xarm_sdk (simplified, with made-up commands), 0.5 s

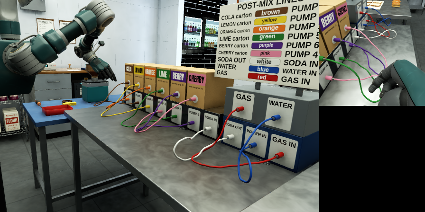R 496 -80 1049, 57 -15 -81, -24 -97 1, 14, tips 15 27 125, 15 68 126, 7 44 73, -10 40 65, -21 39 59. Base. Camera -219 -1124 1195, 70 68 -23, 70 -71 3
arm.set_servo_cartesian([496.3, -79.5, 1049.3, 179.2, -36.3, -13.4])
arm.set_gripper_position(124)
arm.move_thumb(15.1, 26.7, 124.6)
arm.move_index(15.0, 67.9, 125.5)
arm.move_middle(6.6, 43.6, 73.0)
arm.move_ring(-9.6, 40.0, 65.2)
arm.move_little(-21.4, 39.3, 58.7)
base.move(0.0, 0.0, 0.0)

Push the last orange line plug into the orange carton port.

arm.set_servo_cartesian([471.5, -75.0, 1053.5, 179.3, -36.3, -13.9])
arm.set_gripper_position(127)
arm.move_thumb(14.5, 27.5, 123.8)
arm.move_index(14.9, 67.8, 125.4)
arm.move_middle(6.6, 43.8, 73.1)
arm.move_ring(-9.6, 40.3, 65.2)
arm.move_little(-21.3, 39.3, 59.2)
base.move(0.1, 0.0, 0.0)
